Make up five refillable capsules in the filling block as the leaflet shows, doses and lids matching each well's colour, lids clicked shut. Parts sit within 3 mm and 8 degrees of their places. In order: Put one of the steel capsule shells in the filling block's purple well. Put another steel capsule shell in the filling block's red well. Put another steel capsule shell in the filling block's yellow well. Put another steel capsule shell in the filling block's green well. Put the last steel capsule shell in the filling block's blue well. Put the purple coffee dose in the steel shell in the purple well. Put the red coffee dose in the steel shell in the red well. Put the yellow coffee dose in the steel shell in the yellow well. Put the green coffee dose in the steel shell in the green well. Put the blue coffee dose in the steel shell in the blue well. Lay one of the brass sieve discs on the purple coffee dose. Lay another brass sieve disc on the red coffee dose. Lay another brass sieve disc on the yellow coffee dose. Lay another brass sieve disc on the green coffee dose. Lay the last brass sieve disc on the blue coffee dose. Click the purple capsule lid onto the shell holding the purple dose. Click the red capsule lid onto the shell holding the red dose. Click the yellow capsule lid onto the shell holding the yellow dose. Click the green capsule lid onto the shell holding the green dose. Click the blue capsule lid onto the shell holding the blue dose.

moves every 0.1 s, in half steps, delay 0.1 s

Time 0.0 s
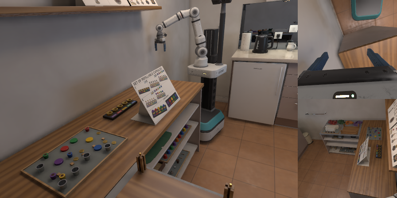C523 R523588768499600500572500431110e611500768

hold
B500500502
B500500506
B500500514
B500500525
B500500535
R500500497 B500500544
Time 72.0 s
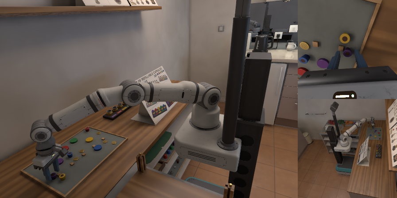C523 R384649404488599503476500403040e476573436

hold
R500498500
hold
hold
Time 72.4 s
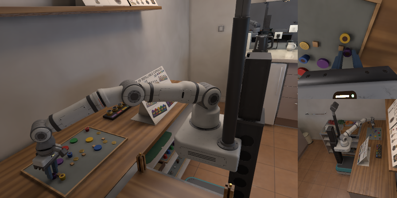C523 R384649404488599503476500403024e476573436

R500488500
R500470500500500500495
R502444504
R505424513500502500500
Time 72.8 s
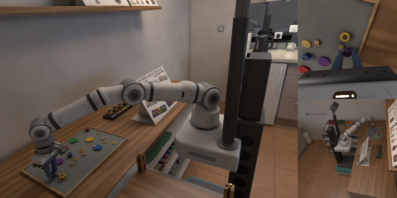C523 R384645404488599503476500403024e476572436

R511420535500504500500
R519432564500506500500
R525454590500508500500
R526476605500510500500
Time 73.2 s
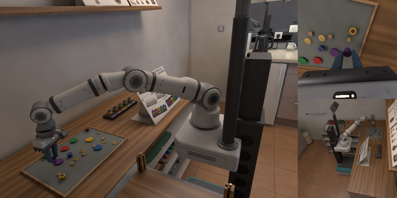C523 R386631412487599503473500404023e479559440

R528494609499510498500
R529500611499508498500
R532500612502508499500
R532498612502508499500
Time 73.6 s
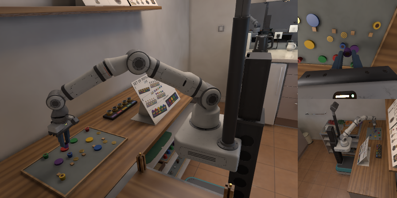C523 R392630434488599503467499405023e484543452

R531498610502510499500
R529498611500510500500
R529500611500508500500
R529500611500508500500
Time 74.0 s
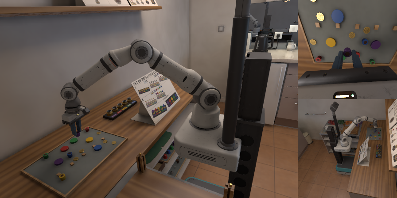C523 R398630457488599504462500408023e489534462

R529500611500508500500
R529498611502510499500
R529498611502510499500
R529500611502508499500
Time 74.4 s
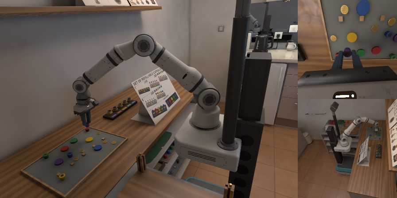C523 R404630479489599505456500410023e492529473

R529500611500508500500
R531500610500508500500
R530498608500510500500
R529498611500510500500
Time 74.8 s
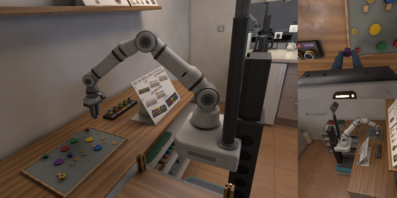C523 R409630501489599506451500413023e496527483

R529500611500508500500
R529502611502508499500
R529504606502508499500
R525506599500510500500
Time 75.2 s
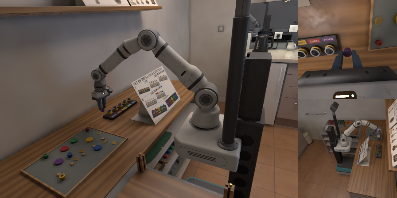C523 R415630523489599506446500416023e498526493

R522512583500508500500
R514516560500506500500
R510516533502504499500
hold
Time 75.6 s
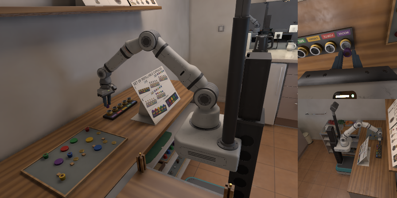C523 R419633538490599506442499419023e499528501

R501502502
hold
hold
R500514500
R501528497
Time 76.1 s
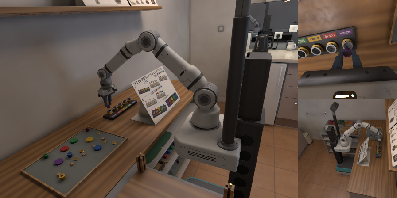C523 R419633539490599507441500419023e499529502

R501538497
R501534497
R502526499
R500518500
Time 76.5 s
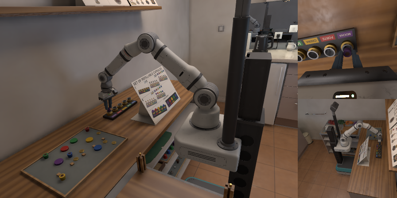C523 R419640539490599507441500419023e497531503

R500512500
R500508500500500500510
R500504500500500500507
hold
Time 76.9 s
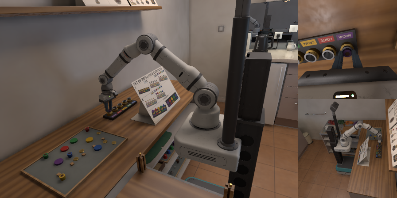C523 R419643539490599507441500419024e496533503

R500500500
R500498500
R500484500
R497468495
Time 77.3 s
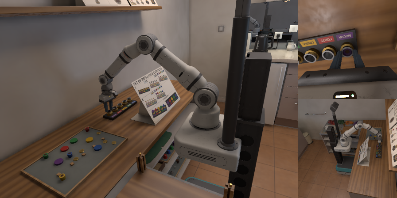C523 R419643539490599507441500419030e496533503

R486468476
R473480451499500498509
R458494429496500497500
R450498418496500496500
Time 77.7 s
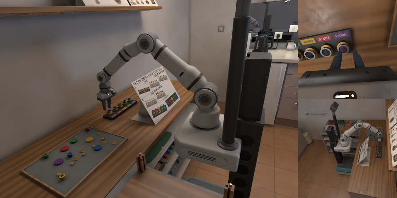C523 R417638534490599507441500419030e496531501

R446498411495500494500
R444500407496500493500
R443502405496500496500
R446504406496500496500
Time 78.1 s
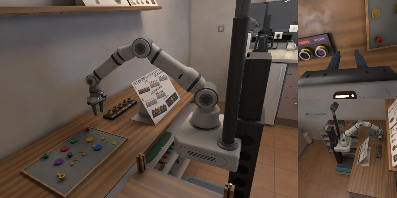C523 R406637517494600504441500419039e489536493

R450508413495500494500
R456514426
R467520447496500496500
R480522465
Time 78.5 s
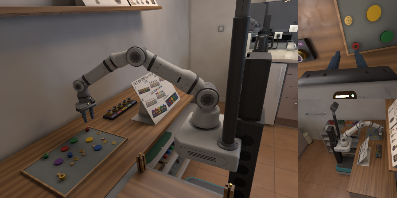C523 R396639500498600502441500419039e482544486

R492516484
hold
hold
hold
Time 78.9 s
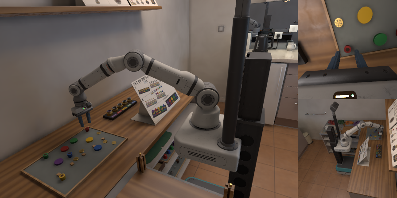C523 R393642495500600500441500419039e479548484

hold
R500514500
R498526501
R497534499
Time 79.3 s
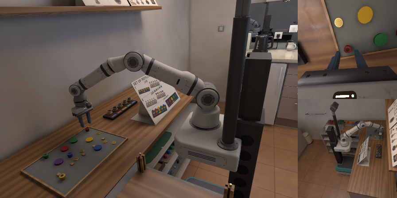C523 R393644495499600500441500419039e479549484

R497526499
R502520499
R502514499
hold
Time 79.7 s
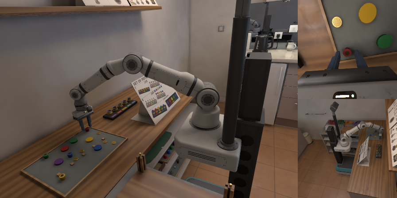C523 R393649495499600500441500419039e477552484

hold
R500498500500500500480
hold
hold
hold
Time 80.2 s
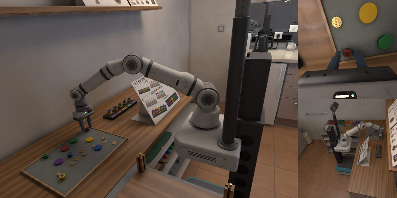C523 R393649495499600500441500419039e477552484

hold
hold
R500496500
R500478500500500500494
R501456502
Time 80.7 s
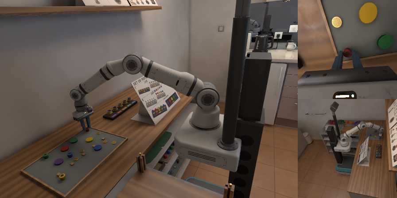C523 R393649495499600500441500419024e477552484

R507428510
R515414526
R531422554
R549446580
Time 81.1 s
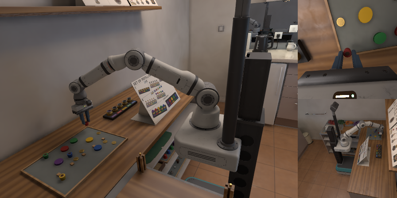C523 R394637497499600500441500419023e481546485

R558474598
R561490604
R563500603
R563500603
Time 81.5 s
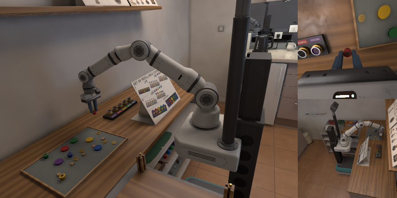C523 R405630515499600500441499419023e489537493

R564498604500498500500
R563500603
R559504600
R555510591
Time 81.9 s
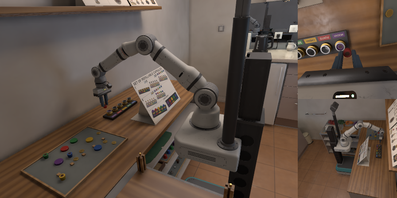C523 R417630536499600499442499419023e495533503

R542516571
R528518546
R513514522
hold
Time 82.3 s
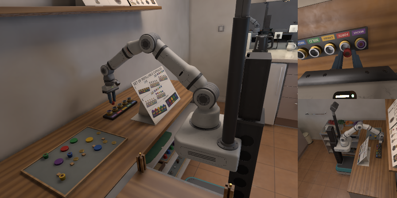C523 R426633550499600500442499419023e499533510

hold
hold
hold
R502514499
R502528499
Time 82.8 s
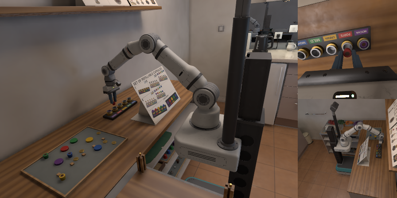C523 R427634551499600500442500419023e499533510

R500536500
R500532500
R502526499
R502520499
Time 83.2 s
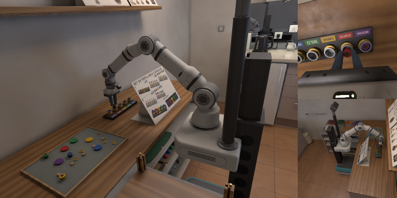C523 R427640551499600500442500419023e497535511

R500512500
R500508500500500500510
R500504500500500500507
hold
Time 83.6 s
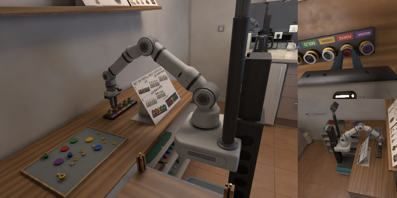C523 R427643551499600500442500419023e496537512

hold
hold
hold
hold
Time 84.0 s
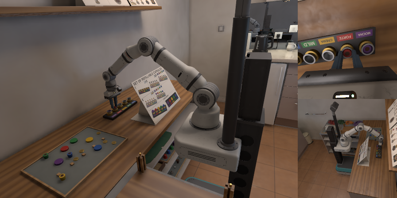C523 R427643551499600500442500419029e496537512

hold
R500496500
R499482498
R497466490
R493468463
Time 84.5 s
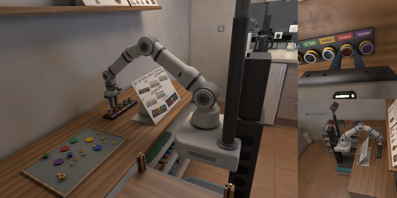C523 R426641551499600500442499419030e497536512

R487480435500500500509
R482494406
R477496393
R477498384
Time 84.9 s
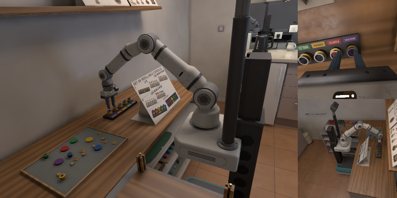C523 R424638537499600500442500419038e497532505

R475498383500498500500
R477500384
R476500385
R476500385
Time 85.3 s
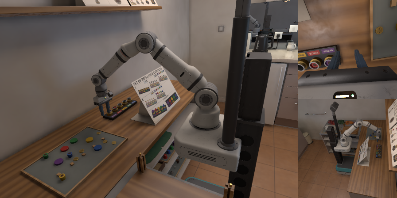C523 R419637514499600500443500418039e495529494

R476498385
R477498384
R477500384
R476500385
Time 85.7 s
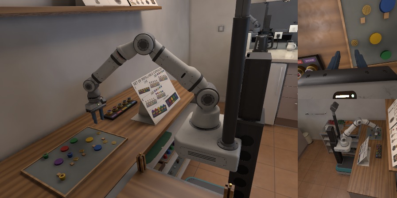C523 R414637491499600500442500418039e493529483

R476500385
R476500385
R476500385
R475498383
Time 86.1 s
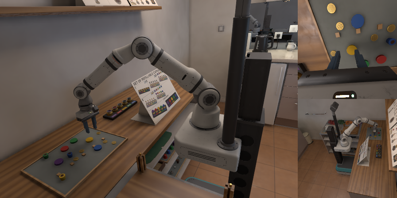C523 R409637467499600500442500418039e490532471

R476500385
R476500385
R476500385
R475500383
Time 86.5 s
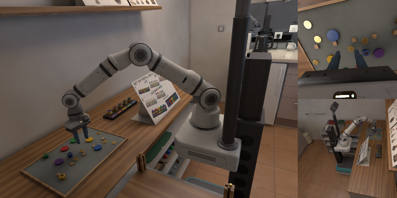C523 R404637444499600500442500418039e487537460

R476500385500498500500
R476502385
R476502386
R478508390
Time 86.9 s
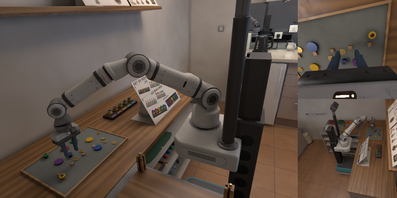C523 R399637421500600500443500418039e483546448

R479512401
R483520426
R489524452
R495516478
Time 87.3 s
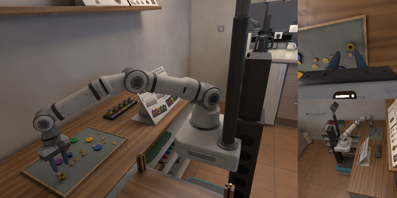C523 R396640403500600500443500418039e480559438

hold
hold
R501500502
hold
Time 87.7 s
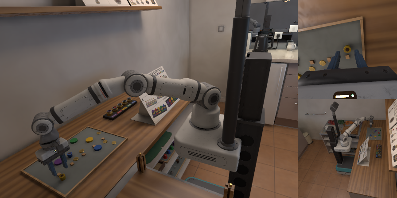C523 R395642401500600500443500418039e479562436

R500508500
R498522501
R498532501
R499532503
R501524502
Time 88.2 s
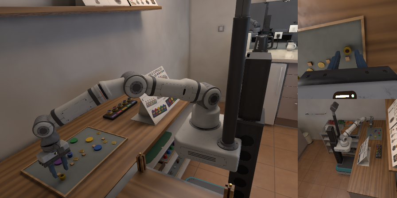C523 R395645401500600500443500418039e478564436

R500518500
R500510500
R500504500
hold
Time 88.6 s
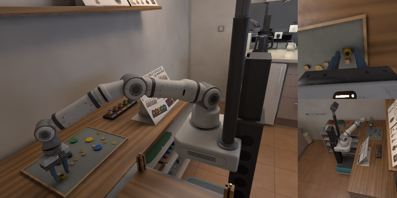C523 R395649402500600500443500418039e478566436

hold
R500500500500500500480
hold
hold
hold
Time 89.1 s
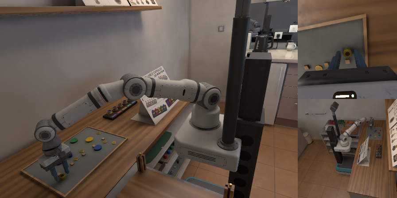C523 R395650402499600500443500418037e478566436

hold
hold
R500488500500500500495
R500470500
R502442504
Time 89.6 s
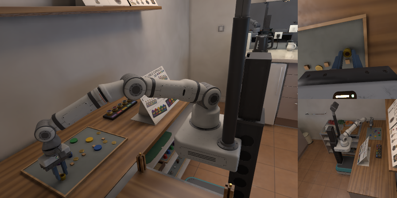C523 R395649402500600500443500418023e478566436

R505420513
R510416538
R517432570
R523458596
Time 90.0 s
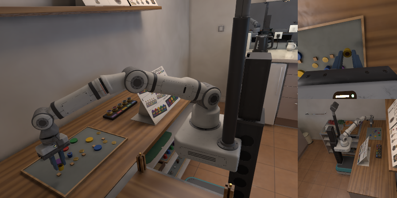C523 R396635405499600500443499418023e481557439

R525480608
R527494612
R528500614
R528498614
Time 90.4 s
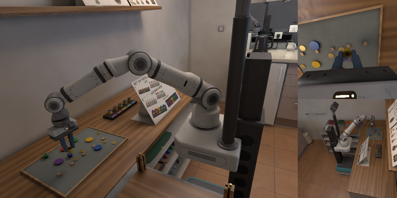C523 R400630425499600500443499418023e486542450

R528498614
R528498614
R528500614
R528500614
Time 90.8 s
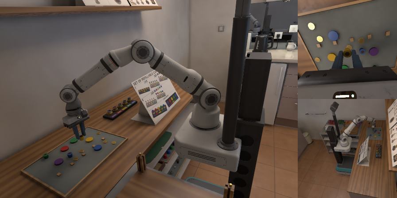C523 R406630448499600500443499418023e490533461

R527500612
R528498614
R528498614
R528500614
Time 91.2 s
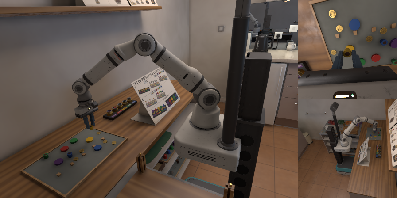C523 R411630470499600500443499418023e494528472

R527500612
R527500612
R528500614
R528500614
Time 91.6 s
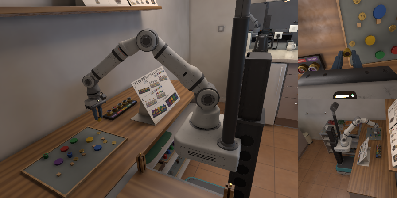C523 R417630493499600500443499418023e497525482

R528498614
R527498612
R527498612
R528500614
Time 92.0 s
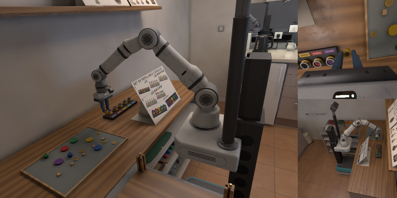C523 R422630516499600500443500418023e500525493

R528500614
R528500614500502500500
R527502612
R526504610
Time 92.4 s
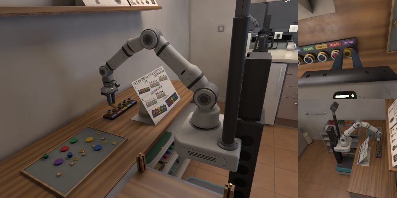C523 R428630539500600500443500418023e502527503

R525508604
R521512586
R515516562
R508516534
